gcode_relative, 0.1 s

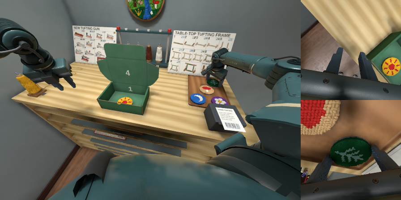R 468 -670 22, 3 -37 -93, 100 7 0, 86. L 558 160 169, 34 0 -94, 1 -100 0, 35. Base. Camera 104 -32 430, 65 -28 -71, -39 -92 0

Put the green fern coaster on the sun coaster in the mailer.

T1 G91 G1 X0.0 Y0.0 Z9.6 A0.0 B0.0 C0.0 S76.4
